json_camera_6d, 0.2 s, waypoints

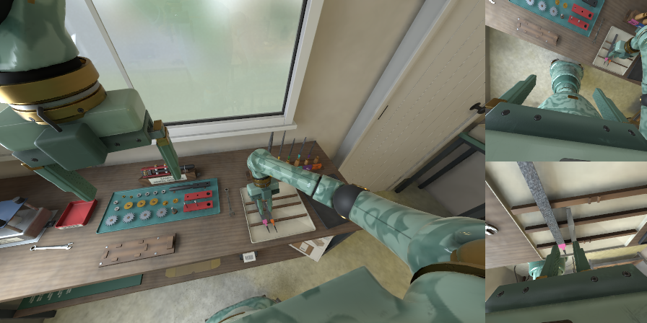R 91 190 640, 15 92 37, 95 -23 18, 26. L -162 28 240, 0 68 73, 95 -23 21, 110. Base. Camera 1350, 0 -69 -73
{"right": {"position": [0.091, 0.190, 0.640], "rotation": [-0.254, -0.322, 0.912, 0.955, -0.233, 0.184], "gripper": 0.026}, "left": {"position": [-0.162, 0.028, 0.240], "rotation": [-0.309, -0.696, 0.648, 0.951, -0.229, 0.208], "gripper": 0.110}, "base": [0.000, 0.000, 0.000]}

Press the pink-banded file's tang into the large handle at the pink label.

{"right": {"position": [0.083, 0.199, 0.635], "rotation": [-0.255, -0.262, 0.931, 0.953, -0.232, 0.196], "gripper": 0.026}, "left": {"position": [-0.162, 0.028, 0.240], "rotation": [-0.309, -0.696, 0.648, 0.951, -0.230, 0.207], "gripper": 0.110}, "base": [0.000, 0.000, 0.000]}
